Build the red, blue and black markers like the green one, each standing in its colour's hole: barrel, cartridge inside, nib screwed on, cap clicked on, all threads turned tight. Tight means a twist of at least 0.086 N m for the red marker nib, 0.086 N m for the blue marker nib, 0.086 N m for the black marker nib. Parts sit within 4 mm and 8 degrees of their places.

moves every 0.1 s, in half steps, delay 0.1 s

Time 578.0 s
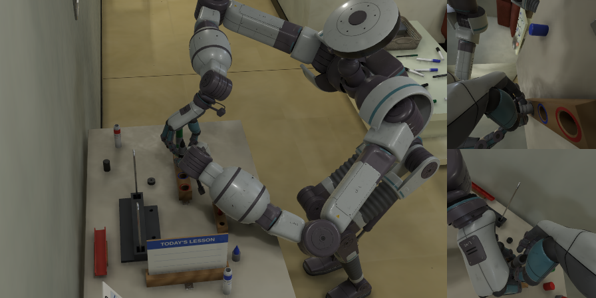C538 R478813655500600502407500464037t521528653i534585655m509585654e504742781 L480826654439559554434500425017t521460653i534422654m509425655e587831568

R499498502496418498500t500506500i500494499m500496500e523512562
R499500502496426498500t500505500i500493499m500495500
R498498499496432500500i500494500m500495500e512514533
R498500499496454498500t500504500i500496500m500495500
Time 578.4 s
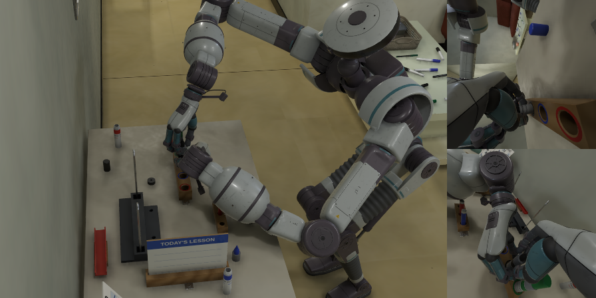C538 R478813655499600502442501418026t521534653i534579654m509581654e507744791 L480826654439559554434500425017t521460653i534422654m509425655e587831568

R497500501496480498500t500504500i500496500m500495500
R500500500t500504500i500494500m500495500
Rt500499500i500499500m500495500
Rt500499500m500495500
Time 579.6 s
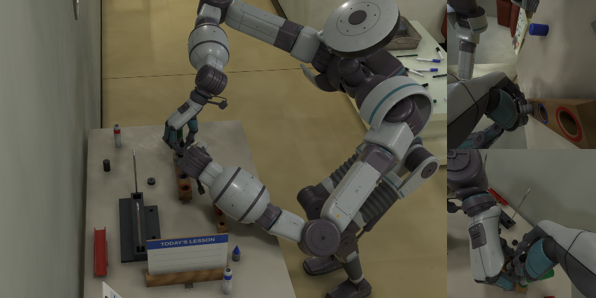C538 R478813655501600499403501476015t520538653i535575655m508573654e502740775 L480826654439559554434500425017t521461653i533422654m510425655e587831568

R501502498504598500500
R501500498504598500500t501507498i499496499m500497499e483484390
R500502500504598500500t499500500i501500500m500501500e492474389
R500502500504574502500t500499500i500501500e501464418
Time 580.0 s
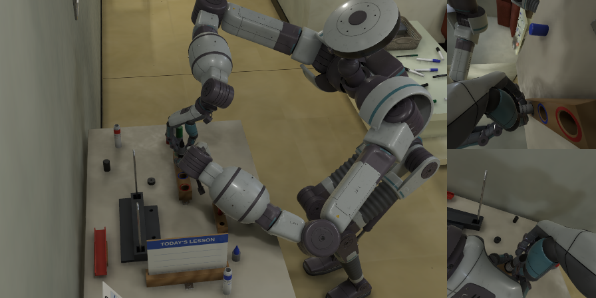C538 R478813655501600499411501546016t520537653i534575655m508573654e499736754 L480826654439559554434500425017t521461653i533422654m510425654e586831568

R501500498504534502500m500501500
R500500500503484499500t501500500i500502500m500501500
R499502502501436498500t501499500i500502500m500502500
R501500503500410500500t501495500i500507500m500507500
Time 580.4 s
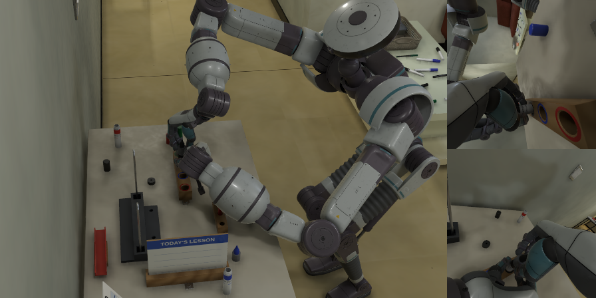C538 R478813655501600500413501548020t520535653i535577655m508575654e500733754 L480826653439559554434500425017t522461653i533422654m510425654e587831568

R503498503499402502500t501492500i499509500m500512500
R501498503499400502500m500509500
R499498502497400501500t501498500i499503500
R499500502497404501500t500502500e523534602
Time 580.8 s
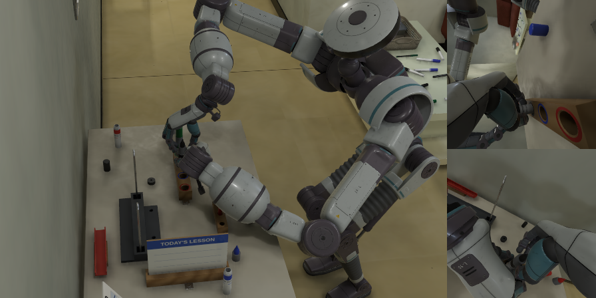C538 R478813655500600502401500487036t521528653i534585655m509585654e503738775 L480826653439559554434500425017t522461653i533422654m510425654e587831568

R501500503496410500500
R500498500496416498500t500505500i500496500m501498500e523514567
R499498502498424499500t500506500i500494500m501496500
R498496499497430501500t500506500i500494500e513512536
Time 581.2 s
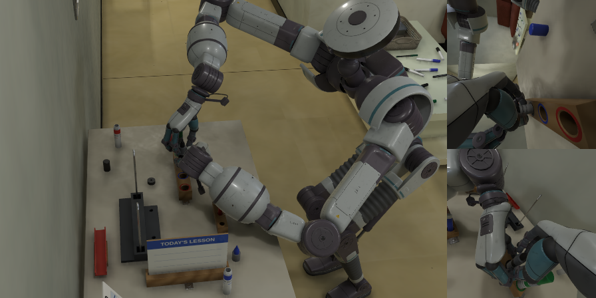C538 R478813655500600502430501429031t521532653i533583655m509585654e507741789 L480826654439559554434500425017t522461653i533422654m510425654e587831568

R497498501496446498500t500505500i500494500m500495501
R497498501496472498500t500505500i500493500m500495501
Rt500505500i500498500m500495500
Rt500500499m500494499
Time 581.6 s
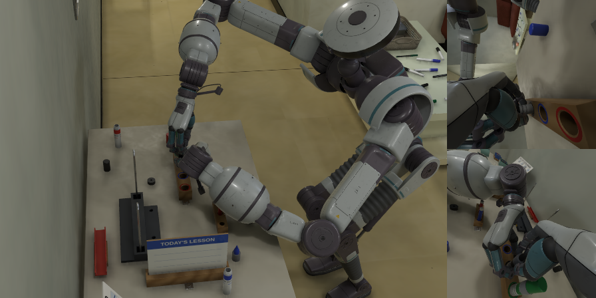C538 R478813655500600500455500411020t521537654i534577656m509579655e508743792 L480826654439559554434500425017t522461653i533422654m510425654e586831568

Ri500500499m500494500
R500502500500512500500t500502500i500496499m500499500e498506499
R502502501500540500500t501509499i499494499m499499499e492526494
R502500501501562498500t501515497i499492498m499497497
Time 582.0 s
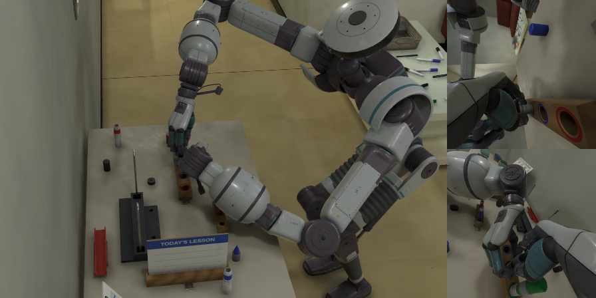C538 R478813655500600500449500414019t521537653i534577655m510575655e507746791 L480826654439559554434500425017t521460653i533422654m510425655e586831568

R500500500500574500500t502518495i498490497m499493497
R501500498502580501500m500493497
R501500498502586501500m500493497
R501500498502592501500e476470411
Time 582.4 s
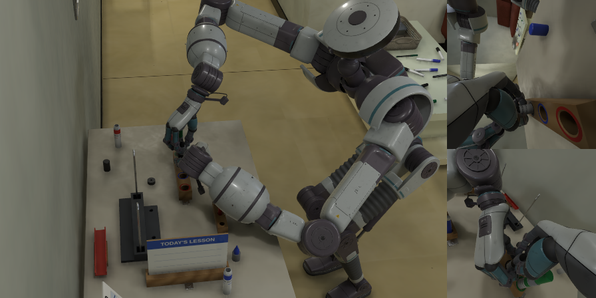C538 R478813655501600500411501455015t520540653i534577655m509575654e503744782 L480826654439559554434500425017t521461653i533422654m510425655e586831568

R501500498502596501500i498490497 Lt501485496i499507498m499506497
R501500498502598501500e478474390
R499502497503600499500t502510497i499494498m500496498
R499502497504600500500t500502500i500499500m500499500e486480391
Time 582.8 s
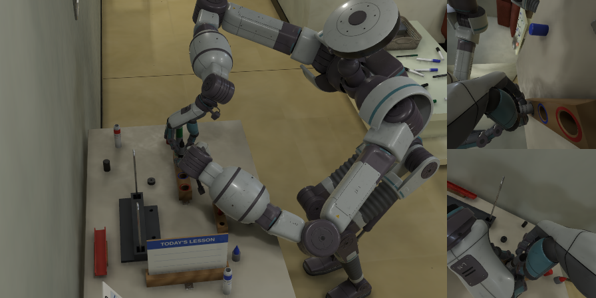C538 R479813655501600498403501524015t520540653i534577655m509575654e499740761 L480826654439559554434500425017t521461653i533422654m509425654e586831568

R501500498504582500500t500499500i500501500m500501500
R501500498504546500500
R499502502504500500500t501500500i500502500m500501500e501492492
R497500503502450501500t501500500m500501500e507488538
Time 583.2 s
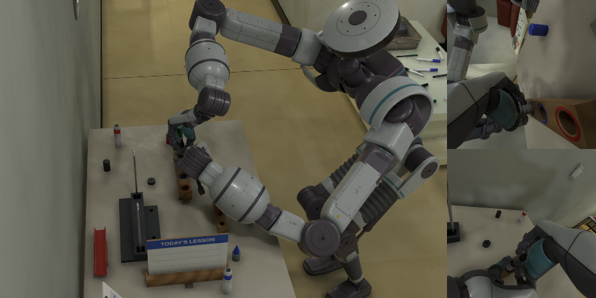C538 R479813655500600499424501565019t520537654i534578655m509576654e498738750 L480826653439559554434500425017t521461653i533422654m509425654e587831568

R499500502500416500500t501497500i500505500m500505500
R501498503499402502500t501493499i499507499m500509500
R501500503499400502500t500492499e520510605
R502498501498402499500t500495499m500504500
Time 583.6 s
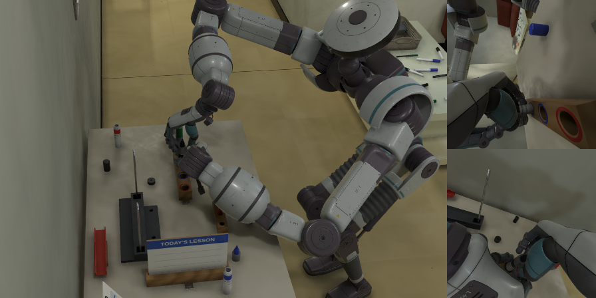C538 R478813655500600501401500510030t521533653i534583655m509583654e501738768 L480826654439559554434500425017t521461653i533422654m509425654e587831568

R502498501498404499500t500499500i500501500
R499498502496408500500e525528592
R498498504496414500500t501502500i500499500m500499500
R499498502496422498500t501505500i500496500m500495500e521512557
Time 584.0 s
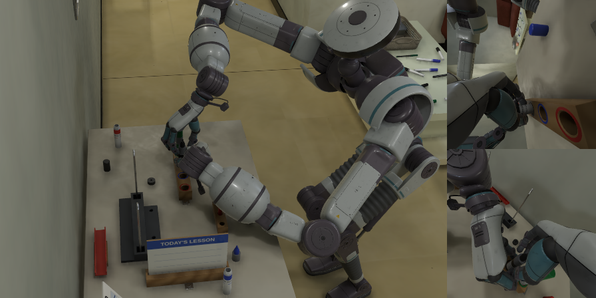C538 R479813655500600502417501444035t521530653i533585654m509585654e505743786 L480826654439559554434500425017t521461653i533422654m509425654e587831568

R500500500496428498500i500496500
R498498499498438499500i500496500m500495500
R496498500498464499500t500503500i500496500m500495500e503510512
Rt500503500i500496500m500495500
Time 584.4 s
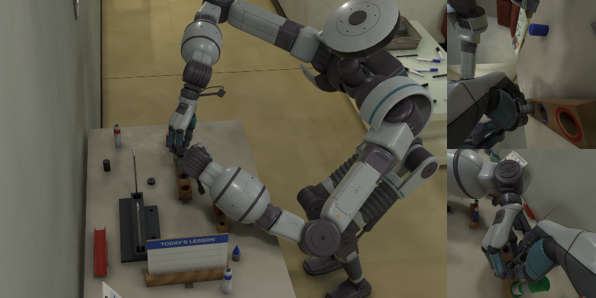C538 R478813655499600501453501411025t522535653i533581654m509580654e507745791 L480826653439559554434500425017t521461653i533422654m509425654e587831568

Rt500503500i500496500m500495500
R503500499498500499500t500503500i500495500m500495500
Rt499499500i501500500m500499500
R500502500500506500500t500505499i500498499m500498499
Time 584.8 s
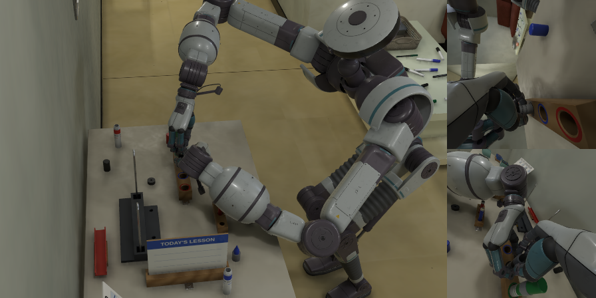C538 R478813655500600500455500411019t522536653i534577655m509575655e507745792 L480826654439559554434500425017t521460653i533422654m509425654e587831568

R499502502500532500500t501512497i499496498m500496497e498498495
R502502501501556498500t501511498m500496498
R502500501500570500500t501511497m499495498
R501500498500578500500t501511497i499495499m499494498
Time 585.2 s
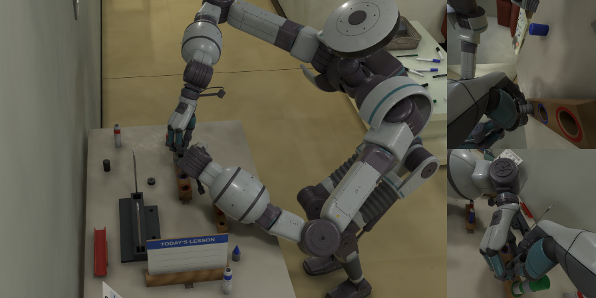C538 R478813655501600500432501427017t521538653i534577654m509575654e506744789 L480826654439559554434500425017t521460653i533422654m509425654e587831568

R500500500502584501500t501513496i499494498
R500502500502592501500e477470413
R501502498502596501500t501513496i499492498m500492497
R501500498502598501500e477474392
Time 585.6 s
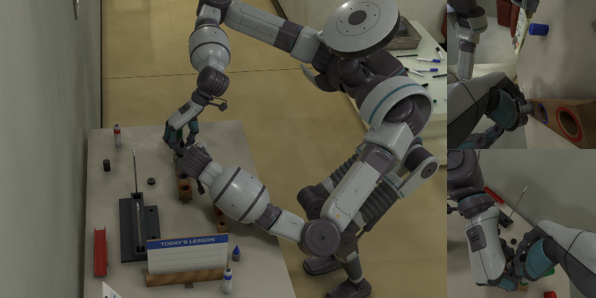C538 R478813655501600499401501483016t521539653i534577654m509575654e502739773 L480826654439559554434500425017t521460653i533422654m509424654e586831568

R500500500503598499500t501510498i499495499m500494498
R500502500504598500500t500504499i500499499m500499499e485486391
R501502498504592500500t500501500i500501500m500501500e496466394
R501500498504558500500t500500499i500502500e504464432
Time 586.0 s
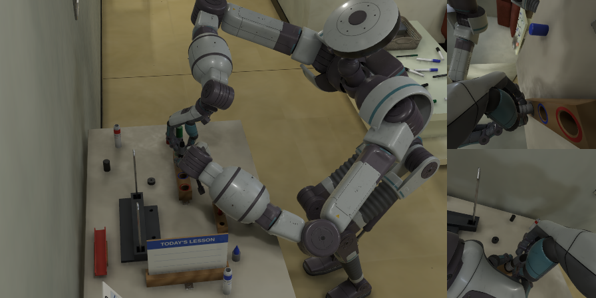C538 R479813655500600499415501552017t521538653i534576654m509575654e499734752 L480826654439559554434500425017t520460653i533422654m509424654e586831568

R501500498504516500500m499501500
R499502502502464501500t501500500i500502500m499501500
R500500500500422500500t501498500i500503500m500504500
R501498503500404500500t500494500i500506500m500508500
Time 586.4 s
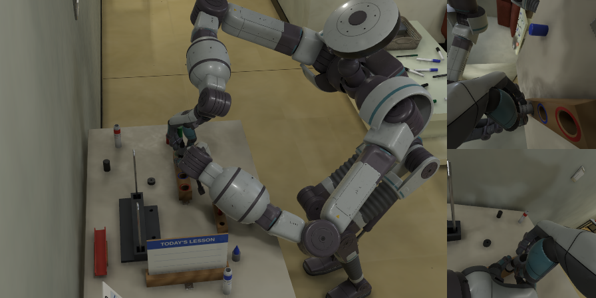C538 R479814655500600500413500550021t521536653i534579654m508577654e500733755 L480826653439559554434500425017t521460653i533422654m509424654e586831568

R501498503499402502500t500493500
R502498501497402501500t500496500m500505500
R502498501498402499500
R501498503498406499500
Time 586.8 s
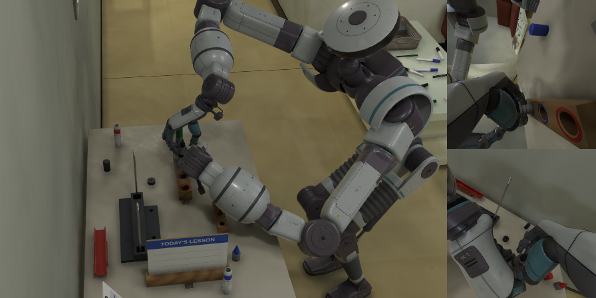C538 R479814655500600502402500480033t521530653i534584654m509584654e503738777 L480826653439559554434500425017t521460653i533422654m509425654e587831568

R499498502496412500500i500501500e524526580
R497498501496420500500t500504500i500497500m500496500e523510562
R497496501496426498500
R497498501498432499500m500496500e510514528
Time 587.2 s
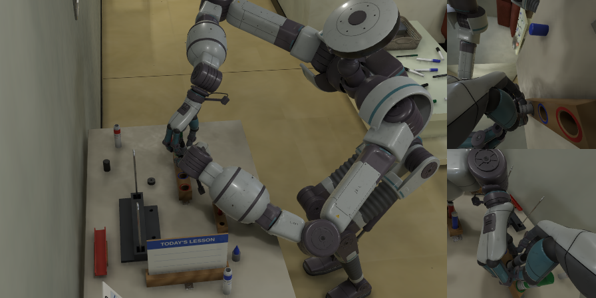C538 R479814655499600502433501426030t521532653i534583654m509583654e507741789 L480826654439559554434500425017t521460653i533422654m509424654e587831568

R497498501496456500500t500503500i500497500m500496500
R498498499496482498500i500497500m500496500
R500498500t500502500i500497500m500496500
Rt500502500i500497500m500495500
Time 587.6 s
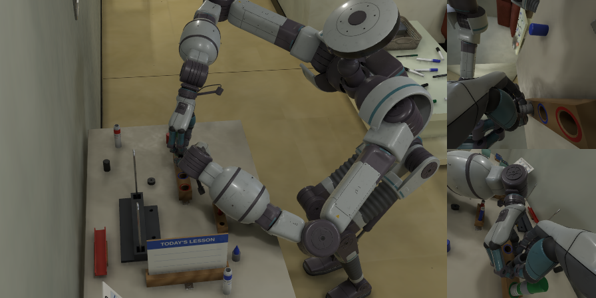C538 R479813655500600500456500410022t522536653i534579654m509578654e508743792 L480826654439559554434500425017t521460653i533422654m509424654e587831568

Rt500503500i500497500m501500500
Rt500503501i500496501
R500500500500512500500t500499500i500501500m500499499e498504499
R502502501500538500500t500504499i499498499m499495498e493524497
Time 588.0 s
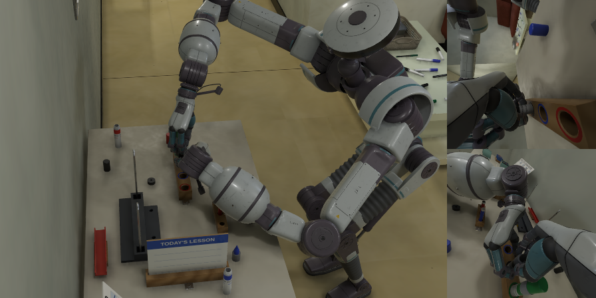C538 R479813655500600500454500411020t522537653i534577655m509578655e508743792 L480826654439559554434500425017t521460653i533422654m509424654e587831568

R502502501500560500500t501509497i499496498m499492498
R500502500500572500500t501512497i499495499
R501500498502580501500t501512497i499495499m500493498
R503500499502586501500i499495498m500493497
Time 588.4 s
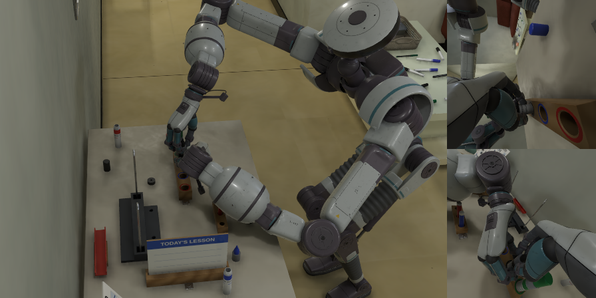C538 R479813655501600500420500440017t522538653i534576654m509575654e505744786 L480826654439559554434500425017t520460653i533422654m509424654e587831568

R500500500502592501500
R500502500502596501500e475472402
R500502500503598499500t500512497
R501500498504598500500t500508498i500497499m500495498
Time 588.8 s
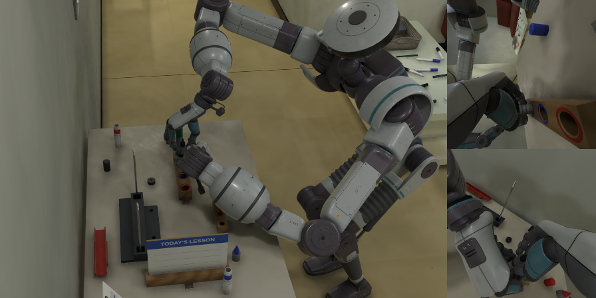C538 R479813655501600498400501505017t522538653i533576654m509575654e500740767 L480826654439559554434500425017t520460653i533422654m509424654e587831568

R501502498504598500500t500502500i500499500m500499500e486480391 Lt503486496
R501502498504586500500t500499500i500501500m500501500e493480405
R503500499504550500500
R500500500503504499500t500499500i500501500m500501500
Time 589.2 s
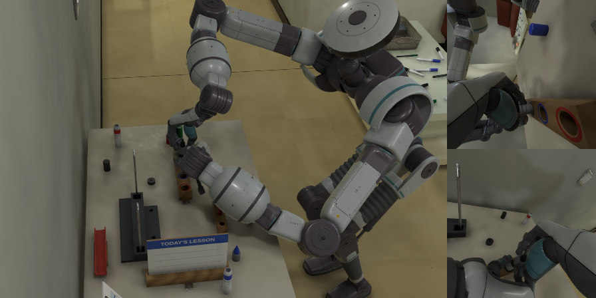C538 R479813655500600499423501564019t522537653i534577654m509577655e498738750 L480826653439559554434500425017t521460653i533422654m509424654e586831568

R499500502502454501500t500499500i500501500m500501500e505492537
R499500502502418501500t500496500i500504500m500504500
R502498501500404500500t500494500i500507500m500508500e515500596
R501500503497400501500t500495500i500507501
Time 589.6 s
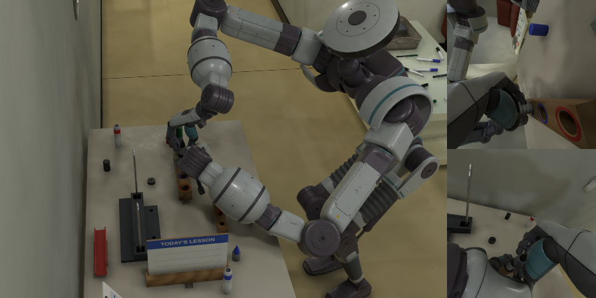C538 R479814655501600501405500531025t522534653i534580654m509579654e500737762 L480826653439559554434500425017t521460653i533422654m509424654e587831568

R501500503497400501500t500498500i500504501
R501498503497402501500e525526603
R499498502497408501500
R499498502498414499500t500502500i500498500m500498500e524520576
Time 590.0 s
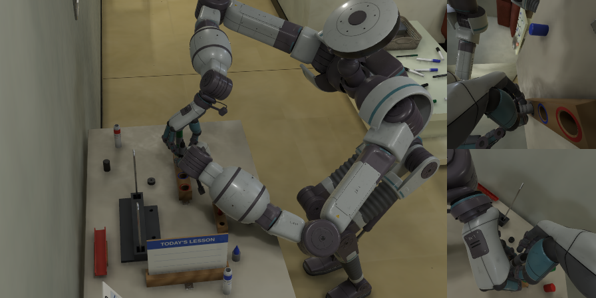C538 R479814655500600502412501452034t522531653i534585655m509585655e504742782 L480826654439559554434500425017t521460653i533422654m509424654e587831568

R499498502496420498500t500505500i500495500m500495500e522510555
R498498499496428500500i500494500m500495500
R498498499496436500500t500504500i500494500m500495500e510514528
R497498501498460499500t500503500i500494500m500495500
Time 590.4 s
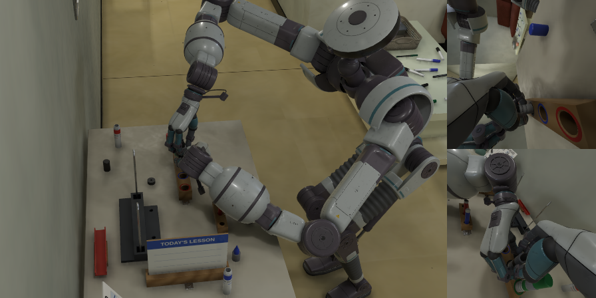C538 R479814655499600501445501417024t522535653i534580655m509580655e507744791 L480826654439559554434500425017t521460653i533422654m509424654e587831568

Rt499503500i500494500m500499500
R500500500498498499500t499503501i500494500
Rt500502499i499498499m500497499
R500500500500504500500t501507498i499496498m500494498 Lt503483495i499510497m499508497
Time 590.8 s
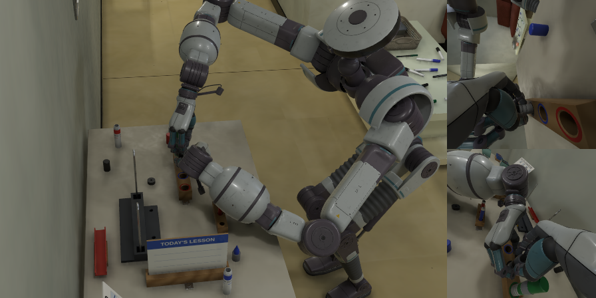C538 R479813655500600500455500411019t521537654i534575655m509579655e507744792 L480826654439559554434500425017t521460653i533422654m509424654e587831568

R500500500500528500500t501510497i499495498m500493498e497504497 Lt503477492i499513496m499510496
R500500500500554500500t501513497i499493498 Lt504476492m499511496
R501500498500570500500t502516495i499492497m499493497 Lt504475491i498514495m500512495
R501500498500578500500t502519494i498491497m499491496
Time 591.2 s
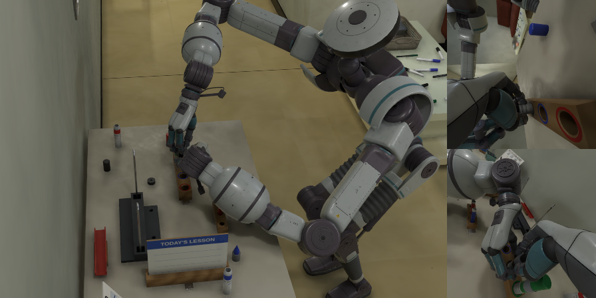C538 R479814655500600500428500431017t522538653i534574655m509577654e506744789 L480826654439559554434500425016t521460653i534422654m509425654e587831568

R501500498500584500500t503521493i498490497m499490496e482472437
R498500499502590501500t503523492i498489496m499489495 Li498513496
R498500499502594501500i498488496e477468403
R499500497503598499500
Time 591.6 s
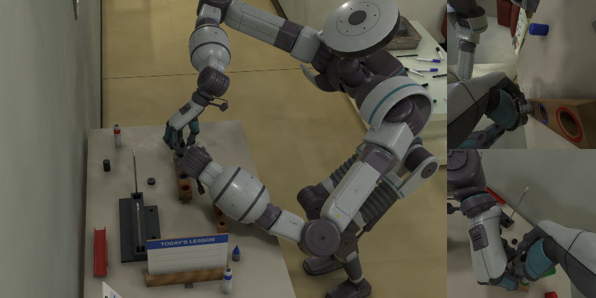C538 R479814655501600499402501481015t522539652i534574654m508576654e502739773 L480826654439559554434500425016t521460653i534423654m510425654e586831568

R498500499504600500500t502518495i498491497m500491497
R498500499504598500500t501507498i499497499m500497499e485486391
R498502499504594500500t501500500i500501500m500501500e496466394
R500500500504562500500t502499500e504462425
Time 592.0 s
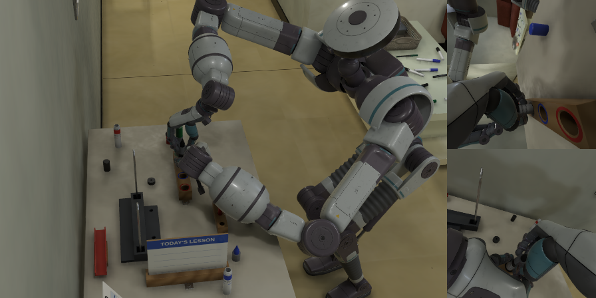C538 R479814655501600498414501551016t520539652i534574654m509577654e499734752 L480826654440559554434500425015t520460653i534423654m510425654e586831568

R502500501504524502500t502499500i500502500
Ri500502500m500500499
R499500502501496498500t501498500i500503500m500503500
R500500500501458498500t501494500i500509500m500507500
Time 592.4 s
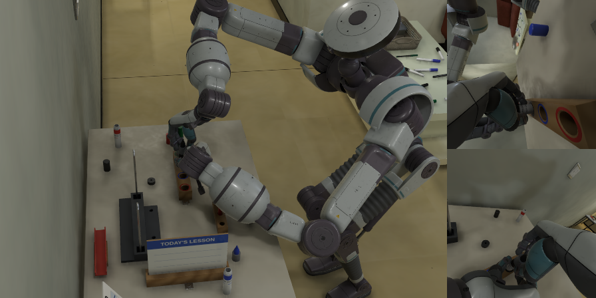C538 R479814655500600500424500565021t521536653i534577654m508578654e499732748 L480826654440559554434500425016t521460653i534423654m510425654e587831568

R500500500500414500500t500492500i499509500
R503498503499394502500t500495500i499506500
R502496505497390501500t500499500
R501498503497392501500
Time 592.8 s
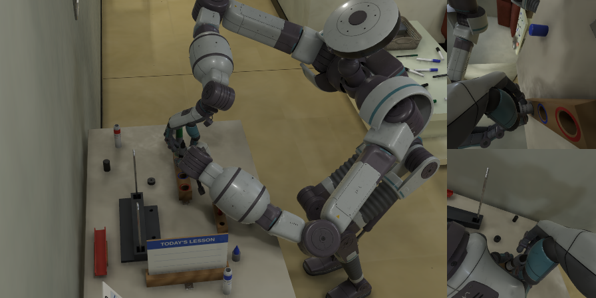C538 R479814655501600501400501501034t522530653i534585654m508585654e502735768 L480826654439559554434500425016t521460653i534423654m510425654e587831568

R500498500497398501500m501501500
R500498500497408501500t500504500i500497500m501497500e525522587
R499498502496418500500i500496500e525510568
R499498502496424498500i500496500m500496500
